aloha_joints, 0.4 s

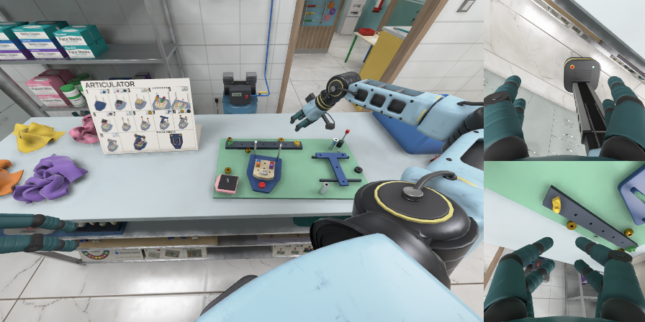R joints 67 99 -75 96 -85 55 87, 462 -549 142, 46 1 -89, -1 100 1, 28, tips 19 -22 131, 19 22 131, -19 22 131, -19 -22 131. L joints 125 65 -100 128 -65 98 -27, 350 216 275, 0 0 -100, 0 -100 0, 112, tips 19 66 131, 19 -66 131, -19 -66 131, -19 66 131. Torso joints 737. Base. Head -33 50. Camera 117 -44 573, 54 -35 -76, -55 -84 0
[2.176, 1.132, -1.750, 2.226, -1.142, 1.708, -0.469, 1.00, 0.019, 0.066, 0.131, 0.019, -0.066, 0.131, -0.019, -0.066, 0.131, -0.019, 0.066, 0.131, 1.170, 1.725, -1.304, 1.681, -1.487, 0.959, 1.514, 0.25, 0.019, -0.022, 0.131, 0.019, 0.022, 0.131, -0.019, 0.022, 0.131, -0.019, -0.022, 0.131, 0.737, 0.000, 0.000, 0.000, -0.580, 0.868]

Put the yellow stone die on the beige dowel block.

[2.176, 1.132, -1.750, 2.227, -1.142, 1.709, -0.468, 1.00, 0.019, 0.066, 0.131, 0.019, -0.066, 0.131, -0.019, -0.066, 0.131, -0.019, 0.066, 0.131, 1.070, 1.656, -1.392, 1.595, -1.528, 0.775, 1.551, 0.25, 0.019, -0.022, 0.131, 0.019, 0.023, 0.131, -0.019, 0.022, 0.131, -0.019, -0.022, 0.131, 0.737, 0.000, 0.000, 0.000, -0.580, 0.868]
